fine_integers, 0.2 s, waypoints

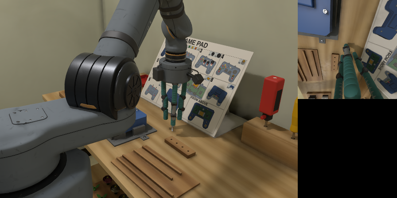R 606 31 53, 0 0 -100, 84 54 0, 38. Base. Camera -113 -379 486, 75 53 -41, 58 -82 0
60556,3093,5292,-14993,-27564,-3,3799,0,0,0

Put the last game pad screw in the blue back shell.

60637,3151,4592,-15031,-27632,57,1899,1,7,-1
